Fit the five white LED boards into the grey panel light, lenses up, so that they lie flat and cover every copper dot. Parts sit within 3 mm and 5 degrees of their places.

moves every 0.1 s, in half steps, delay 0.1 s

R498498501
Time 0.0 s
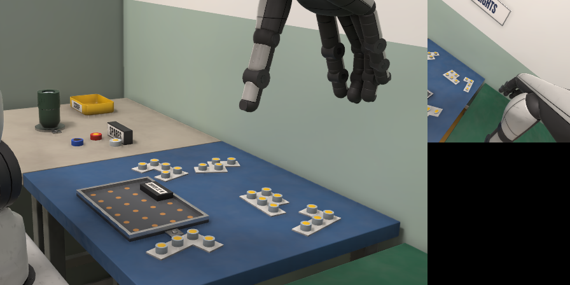C517 R531541436500600500582500557136t521485675i530648677m506649678r482650673l460647646e417497460

Ri499500500m500497500
Ri497500500m500473498r500485502l500497502
Ri494500500m501438479r501441491l502469509
R500500500i493500499m502425446r502417458l509424494
Rm503447440r503432425l510415454
Rm502479459r502471436l506448436
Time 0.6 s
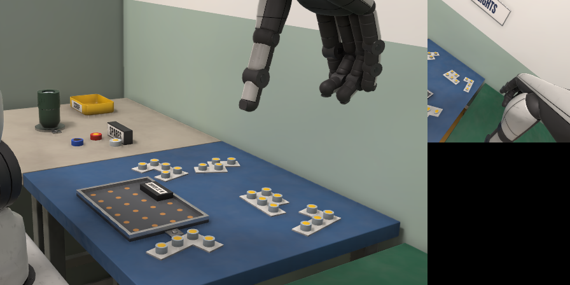C517 R531541436500600500582500557100t521484675i522644678m508566627r484561627l468567636e417497460

Rm501496485r501495468l501487452
Rm500499491l500502483
Rr501500497l501501496
Rl501500497 B495500500
Rl501500497 B484500500
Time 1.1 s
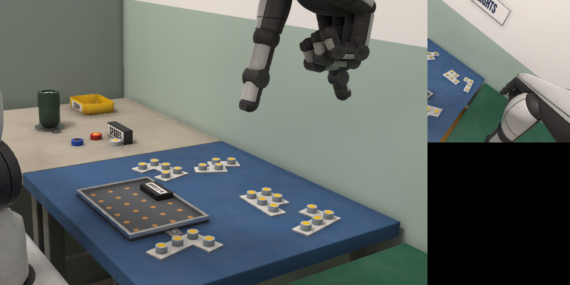C517 R531541436500600500582500557097t521484675i522643678m509562606r486557594l470554588e417497460

Rm500500499 B468500500
Rl500501498 B455500500
B447500500
B444500500
B447500499
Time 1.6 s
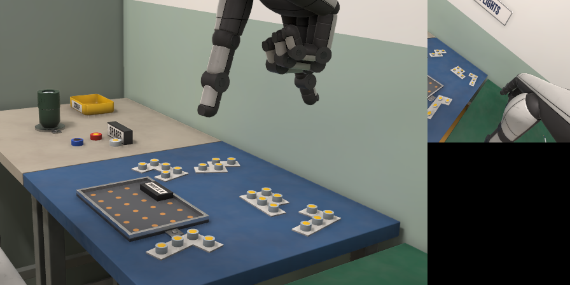C517 R514541424500600500582500557097t521484675i522643678m509562605r486557594l470555585e397497447

B456500499
B470500500
B485500500
hold
hold
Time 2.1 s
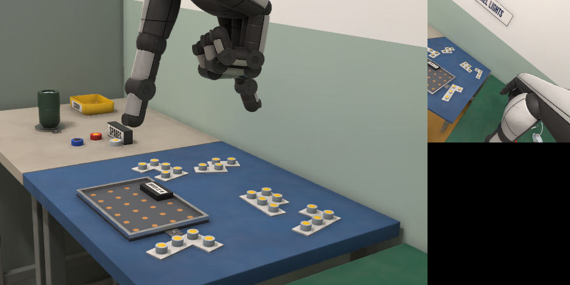C517 R499540413501600500582499557097t521484675i522643678m509562605r486557594l470555585e385497438

hold
hold
R499504508500502500500t500501500i500501500
R498512520500504500500t500506501i500495500
R496524537500510500500t500511501i500490500
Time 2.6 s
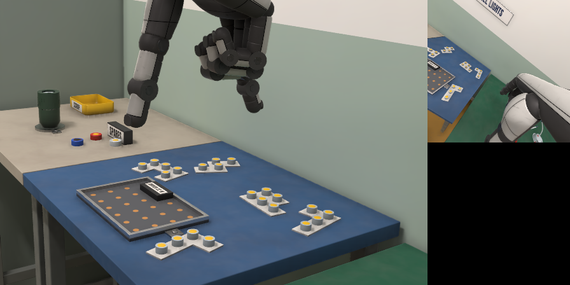C517 R500542415500600500583500556096t522485675i522643678m509562605r486557594l470555585e384497439

R496534552500514500500t500515501i500488500
R495546571499518498500t500513501i500489500
R495554581500520497500t500512500i500488500
R495558586500522497500t500512500i500489500
R495560586500524497500t500510500i500491500
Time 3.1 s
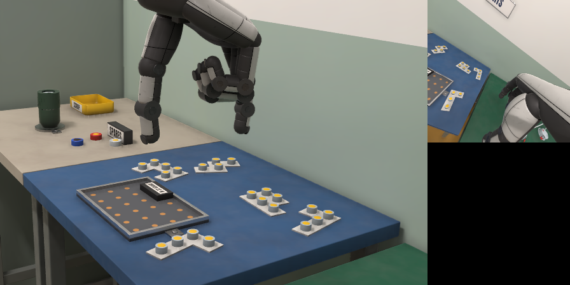C517 R499553432500600500591500542065t522506677i522623678m509562605r486557594l470555585e371497444

R495558583500522497500t500509500
R495558581502520499500t500503500
R495558573502518499500t500503500
R495558568500518497500t500501500i500497500m500500499l501500499
R497560564500516497500t500505500i500493500m500500496r500501496l501500496
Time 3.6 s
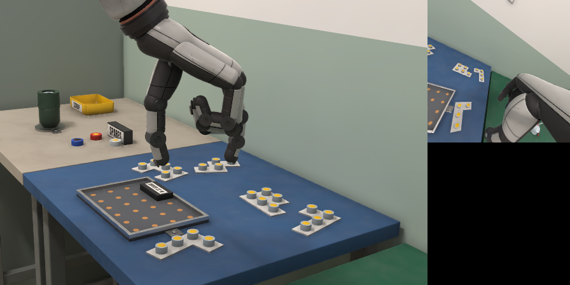C517 R498569453500600500597500524052t522516677i522616678m509562605r486557594l470555585e364498442

R496562559502514499500t500501500i500499500m500500501r499500500l501500500
R497564554502514499500i500503500m500500502l500500501
R497566548502512499500i499504500
R498566540502510499500
R498562527500508500500
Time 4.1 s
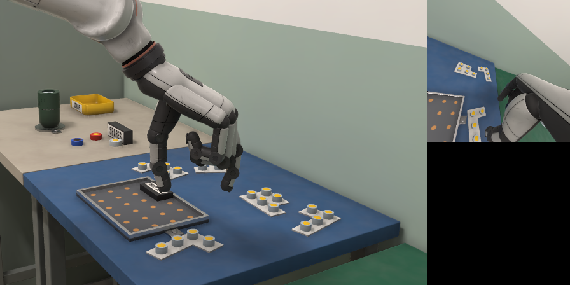C517 R498587468500600500599500511050t522517677i521616678m509562606r486557593l470555584e367497439

R498550517
R499538508
R498522501
R499510498
hold
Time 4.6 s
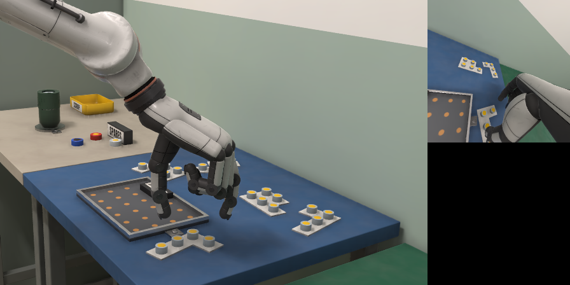C517 R497598471500600500600500508050t522517677i521616678m509562606r485557593l470555585e370497440

R500500500500502500500
hold
hold
hold
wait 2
R499504498
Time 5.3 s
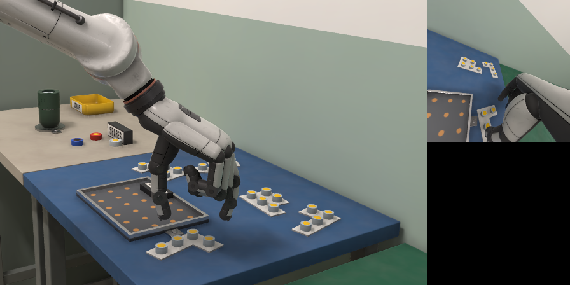C517 R497598471500600500600500507050t522517677i521616678m509562606r485557593l470555585e371497440

R498510497
R498520494
R498526494
R498528494
R496524495500498497500
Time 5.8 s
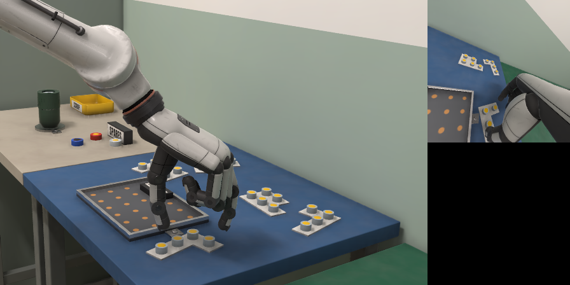C517 R497603470500600500600500507050t522517677i521616678m509562606r485557593l470555585e372497440

R498518497
R499514498
R500510500
R500506500
hold
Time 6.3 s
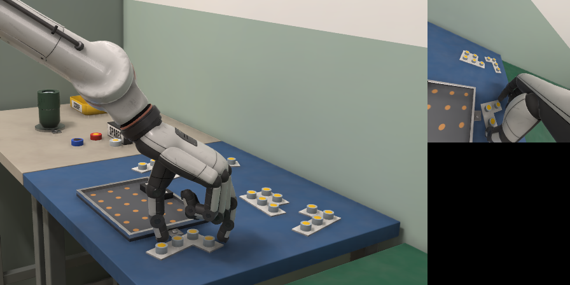C517 R497607470501600500600499508050t522517677i521616678m509562606r485557593l470555585e373497441

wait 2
Rt499506500i500495500
hold
Rt500505500i501495500
Rt500504500i500494500
Rt500500499i500498500
Rt500504499i500496499m500500498r500501499l500500499
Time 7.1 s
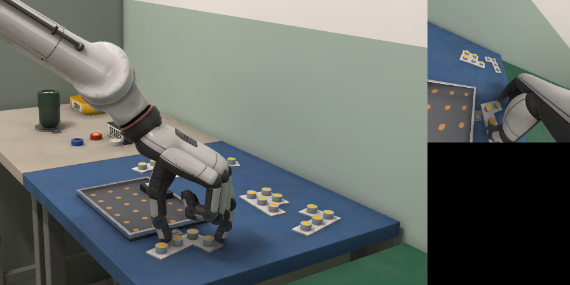C517 R497607470501600500600499508043t521522677i521610678m509562606r485557593l470555584e373497441

Rt501506499i501494499m500499495r500500496l501500496
Rl501501496
R500496500t500507500i500494500m500500495r500500496l501501496
R500492500m501500495r500501496l501501496
R499482498500502500500i500493499r500501496
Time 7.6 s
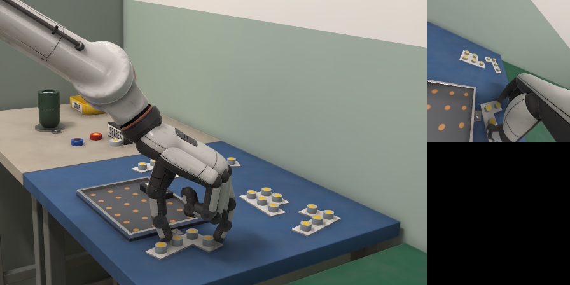C517 R497606470501600500600499508039t521524677i521609678m509561597r486557587l470557578e373497440

R499470498t501508499i501492499m500500496r500501496l501501497
R498462501500504500500t501506499i501493499m500500496r500501496l500501497
R497462505500510500500t500505500i500496500m500501497r500501497
R496468508500516500500t499499501i499501501m500501511r500499510l500498509
R498482507498512501500t499502501i499499501
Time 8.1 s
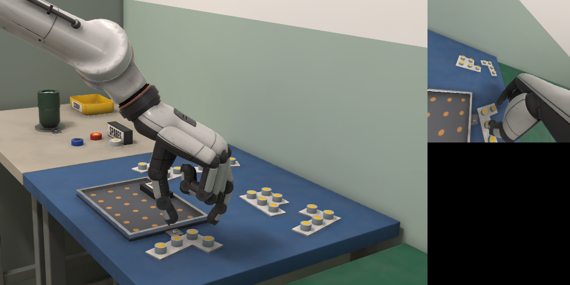C517 R496598471502600500600498501027t521532676i521600678m509561596r486557586l469557577e369497439

Rt500503500i500497500
Rt500505500i500495500
Rt500505500i500495500
Rt500504500i500496500
Rt500504500i500495500
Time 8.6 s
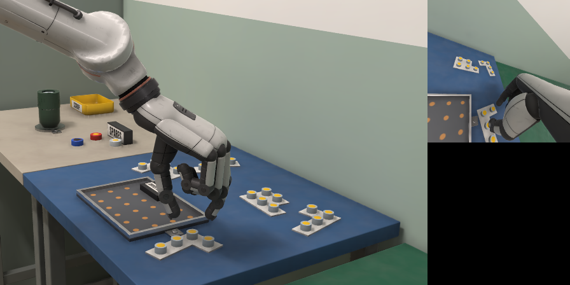C517 R496597471501600499600499499019t521538677i522595678m509562605r486557594l470556585e369497439

Rt500493500i500507500
Rt500486500i500514500
Rt500482500i500519500
Rt500485500i500515500
hold
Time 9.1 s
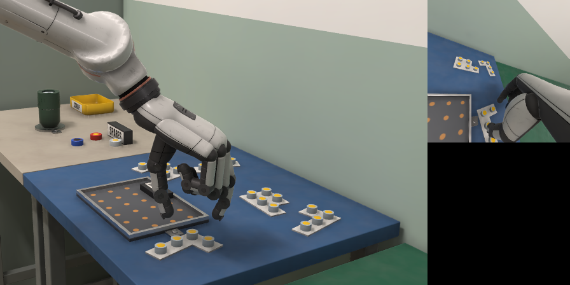C517 R496597471501600499600499499045t521521677i522613678m509562605r486557594l470556585e369497439

hold
hold
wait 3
R499506498500498500500
R500512497500496500500
R501520494500494500500
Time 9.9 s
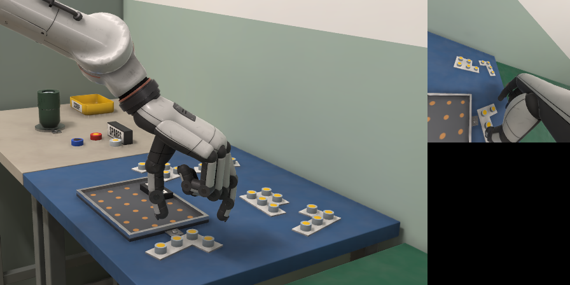C517 R496599471501600499600499500051t521517677i522616678m509562605r486557594l470556585e370497439

R502526493500490500500
R502530493501490502500
R501526494500494500500
R500522497502496499500
R499516498
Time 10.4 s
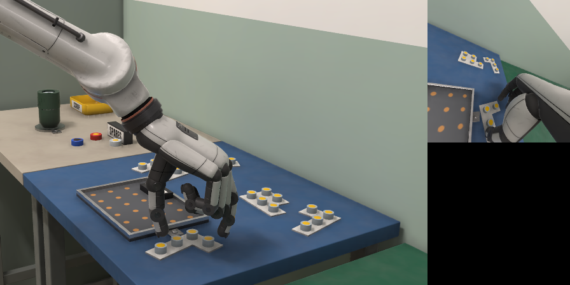C517 R497606470501600500600499507051t521517677i522616678m509562605r486557594l470556585e373497440

R499512498500500500500
R500506500
R500502500
hold
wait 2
Rt500506500i500497500
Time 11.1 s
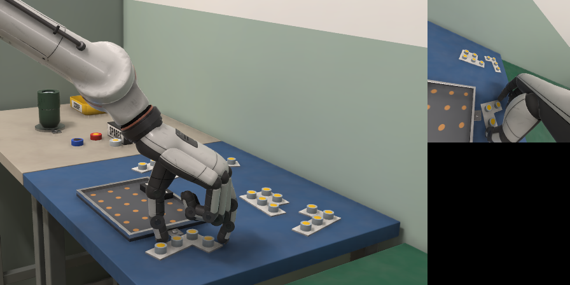C517 R497607470501600500600500507051t521517677i522616678m509562605r486557594l470556585e374497441

Rt500508500i500495500
Rt500507500
Rt500504500i499495500
Rt500501500i500498500
Rt500504499i500495499m500500497r500501497l501500498
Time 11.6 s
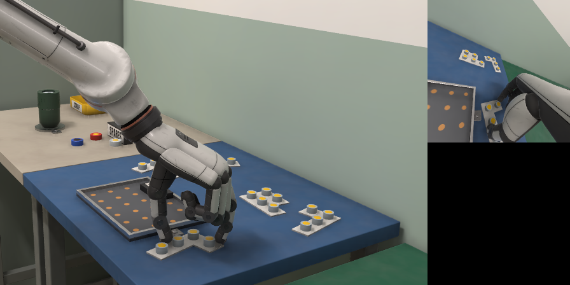C517 R497607470501600500600499507042t521523677i521612678m509562605r486557594l470556585e374497441

Rt501506499i501494499m500499495r500500496l501501496
Rt501507499i501493499r500500496
Rm500500495r500500496l501501496
R499494498t500507500m500500495r500500496l501501497
R499486498i500494500m500500496r500501496l500501497
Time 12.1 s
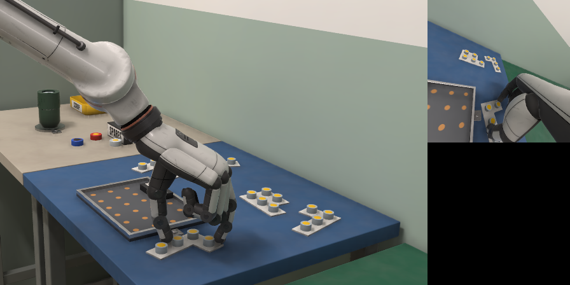C517 R497607470500600500600500507041t522524677i522611678m509562597r486557587l470557579e373497441

R500474500m500500496r500501496l500500497
R500466503500502500500m500501496r499501496l500501497
R498462504500508500500
R498462507500514500500t500506499m500501498r499502498l500501498
R496470511500520500500
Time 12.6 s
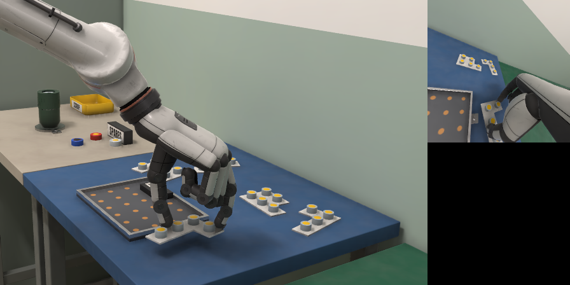C517 R496599471501600500600499501041t521524677i521611678m509563592r486559582l469559575e370497439

R494482512500524500500
R496490514500530500500
R495494517498534501500
R495496519498536501500
R495498519500536500500
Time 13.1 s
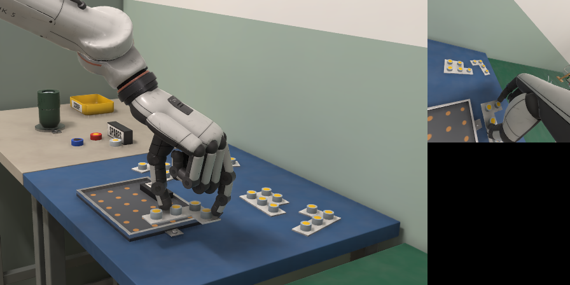C517 R495596475501600500596499473041t521524677i521611678m509563592r485560582l469559574e372497439

R495500519500536500500
R495500519500536500500
R493500521498536501500
R492500519500536503500
R492502519500536503500
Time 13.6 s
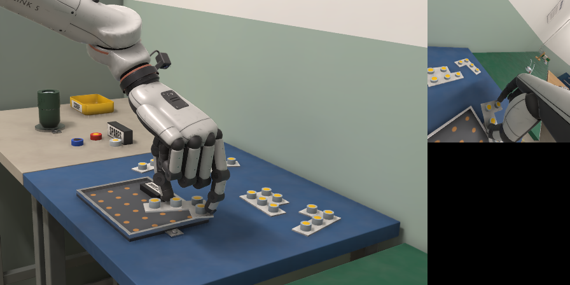C517 R494595480501600499581499442041t521524677i521611678m509563592r485560582l469559574e381496443

R494502518501536502500
R494500518501536502500
R494500518500536503500
R495500519498534501500
R495500519498534501500
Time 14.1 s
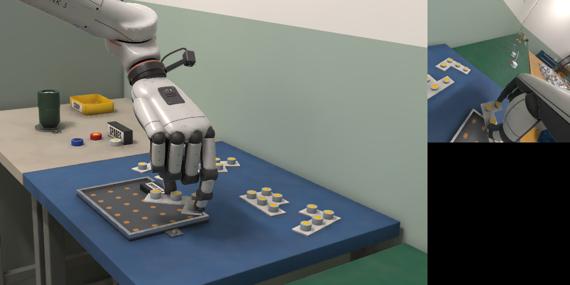C517 R492596485501600499557499418041t521524677i521611678m509563592r485560582l469559574e390497450

R492500519501536502500
R494500518501536502500
R494500518500536503500
R494500518500536503500
R494500518501536502500
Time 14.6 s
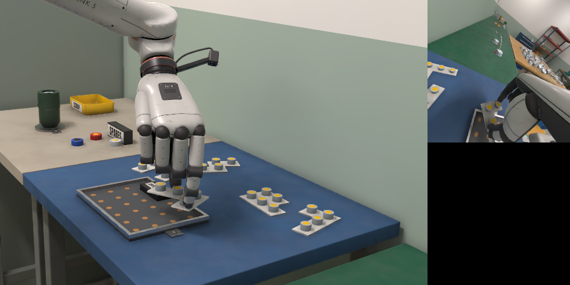C517 R490596490500600499525499403041t521524677i521611678m509563592r485560582l469559574e400501459

R494500518501536502500
R494502518501536502500
R494504518501534502500
R496508514501530502500
R496512511500524500500
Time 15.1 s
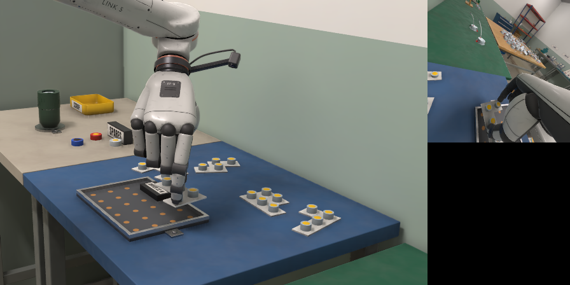C517 R489597495500600499493499400041t521524677i521611678m509563592r485560582l469559574e408505466

R495516507500518500500
R495518504501512502500
R498514501501506502500
R502506499
hold
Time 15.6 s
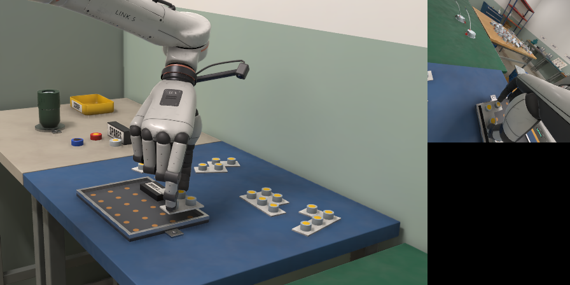C517 R488601497500600499483499402041t521524677i521611678m509563592r485560582l469559574e412507469

hold
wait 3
R498498497t499506499i501493499r500501499
hold
hold
hold
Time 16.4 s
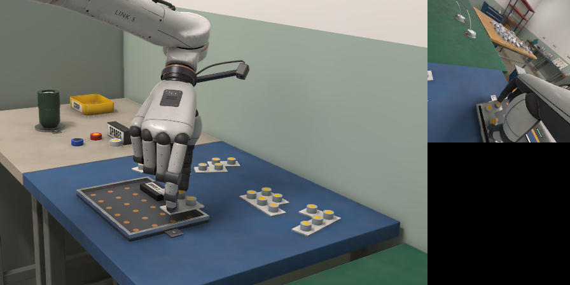C517 R488601497499600499483499401042t520523676i522610678m509563592r486560581l469559574e412507468

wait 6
R498500497502502499500t501507500i500495500
R498504497
R498508497502502499500
R499512496502502499500
R498512497502502499500
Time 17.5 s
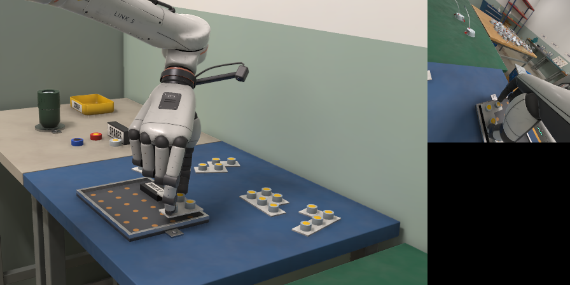C517 R488603496500600500481500402041t520524677i521611678m509563592r486560581l469559574e412507468

R497510500
R500506500
R502504499
R503502498
hold
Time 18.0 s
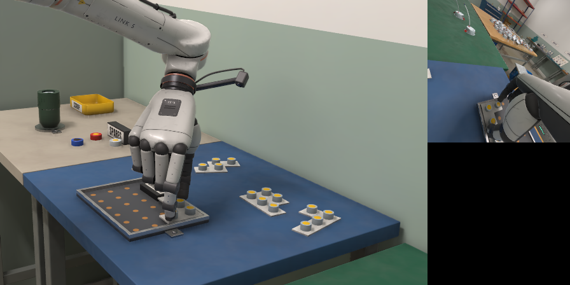C517 R488605496500600501481501402041t520524677i521611678m509563592r486560581l469559574e412507469

R502500499
hold
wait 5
Rt501503500i500497500
Rt501500500i500499500
Rt500499500i500501500
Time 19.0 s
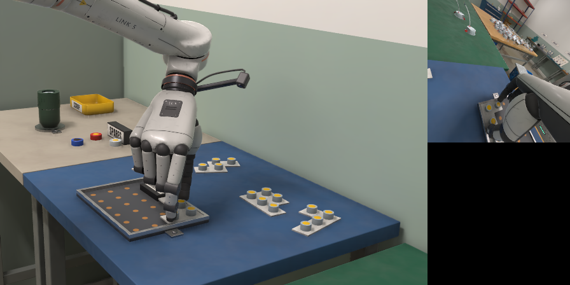C517 R489605497501600501481501402042t520523677i521611678m509563592r486560581l469559574e413507469

Rt500498500i500502500
Rt500497500i500503500
Rt500493500i500506500m500499504r500499502l500499502
Rt501494500i500504500m500499508r500500505
Rt501496500i500502500m500500509r500500506l501497505
Rm500500508r500499505l501497505
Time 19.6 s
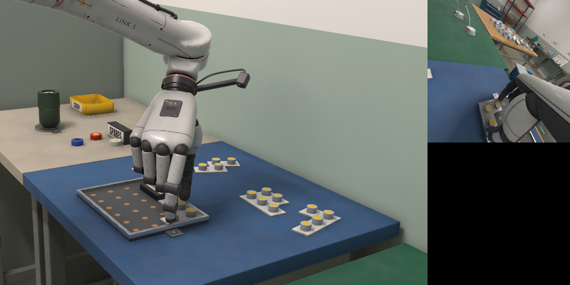C517 R489605497501600501481501402051t521517677i521617678m509562598r486560585l469558576e413507469

Ri500499500m500500505r500499503l501498505
Rm500500503r500500503l501499503
Rt500501500r500500503l501500503
Rm500500501
Rr500499502l500501502
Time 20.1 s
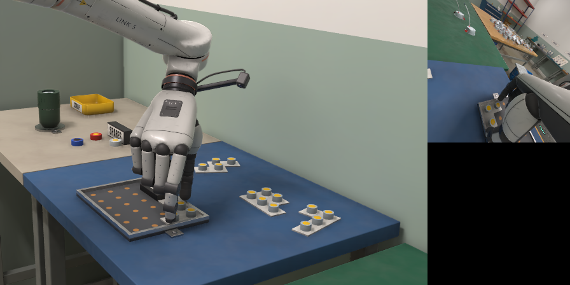C517 R489605497501600501481501402051t521517677i521616678m509562605r486559591l470555583e413507469

R499492498
R499482498r500499502
R498470507500498500500
R495460522500496500500r500499501
R489460547500494500500
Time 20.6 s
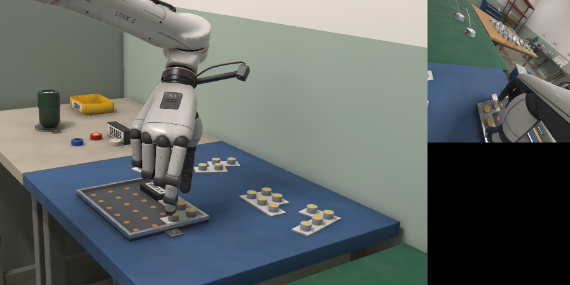C517 R488600499500600501482501402051t521517677i521616678m509562605r486558594l470555584e411507469

R484470576500490500500
R479484596498486501500
R477494603498486501500
R477498606500486500500
R478500604502484499500
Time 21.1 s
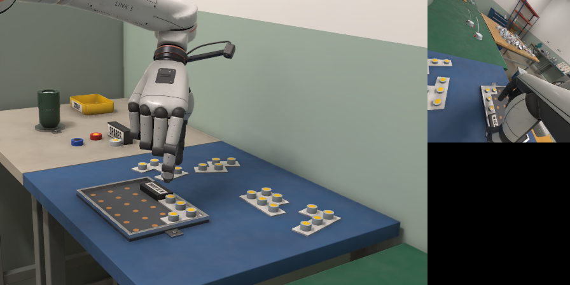C517 R484595523500600499493499400051t521517677i521616678m509562605r486557594l470555584e413513481

R480502603503484500500
R480504603503486500500
R481510592503486500500
R483516578503488500500
R489520557503492500500
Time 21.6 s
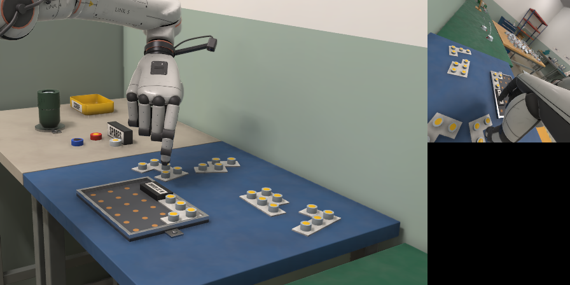C517 R479597549500600499506499400051t521517677i521616678m509562605r486557594l470555584e414524496

R493524536502494499500
R497520518
R498512507
hold
R500500497501500502500
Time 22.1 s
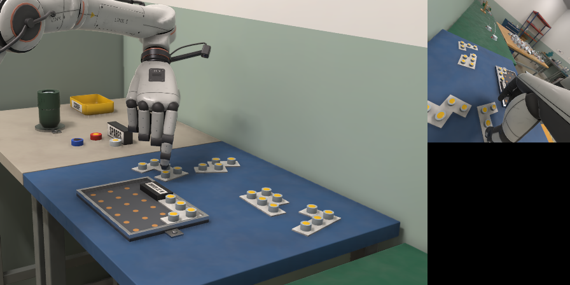C517 R478602554500600499508499400051t521517677i521616678m509562605r486557594l470555584e415528500

hold
hold
hold
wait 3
R500502497
R502508499
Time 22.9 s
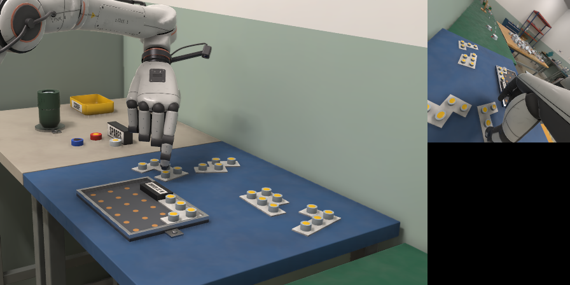C517 R478602554500600499508499400051t521517677i521616678m509562605r486557594l470555584e415528500

R502516499
R502520499
R500516497
R500512497
R500508497
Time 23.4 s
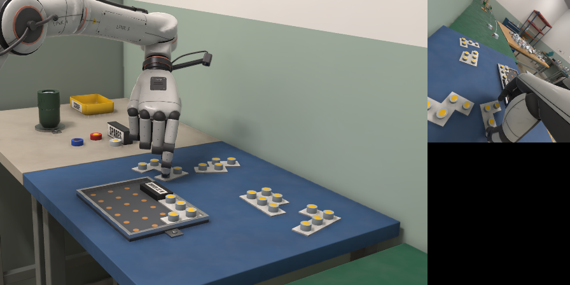C517 R478607554500600499508499400051t521517677i521616678m509562605r486557594l470555584e416529501

R500504497
hold
R498498497
hold
R499498498
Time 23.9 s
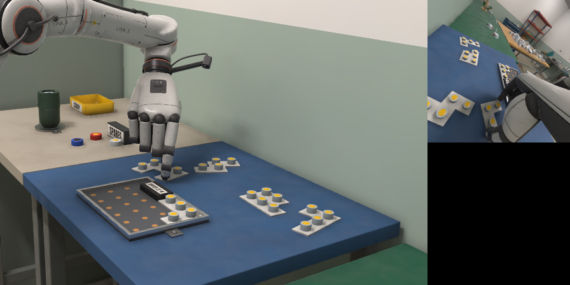C517 R478608554500600499508499400051t521517677i521616678m509562605r486557594l470555584e415529500

Rt500502500i500497500
Rt500504500i500495500
Rt500504500i500495500
Rt500504500i500495500
Rt500504500i500494500
Rt500500499i500499500
Rt500503499i500497499m500500499r500500499l501500499
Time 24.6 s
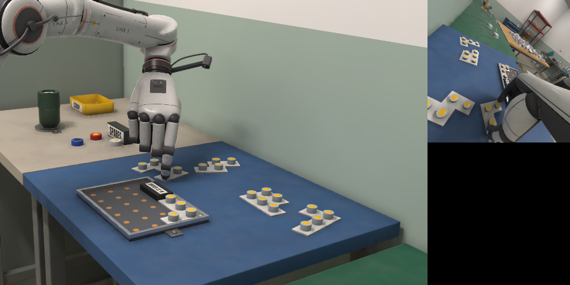C517 R478608554500600499508499400044t521521677i521609678m509562605r486557594l470555584e416529501

Rt501507499i501494499m500499495r500500496l501501496
hold
Rt500507500i501493500m500500495r500500496l501501496
Rm500500495r500500496l501501497
R500492497r500500496l500501497
R500486497m500500496r500501496l500501497
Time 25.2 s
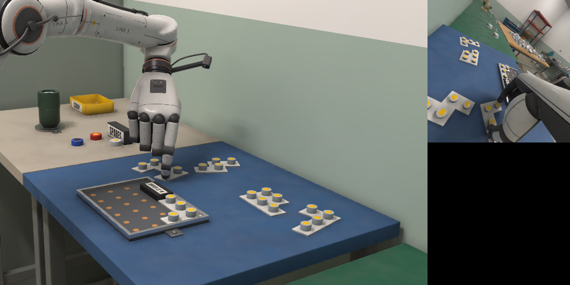C517 R478608554499600499508499400042t521522677i521608678m509562597r486557587l470557579e415529500

R500472497m500501496r500501496l500501497
R498464497500496500500t500508499i500492499l500501497
R495458494500488500500t500506499i500494499m500501497r499501498
R493460488500482500500t500505499i500495499r499502498
R494472487500482500500t500502501i500498501m500499513r500499511l501497510
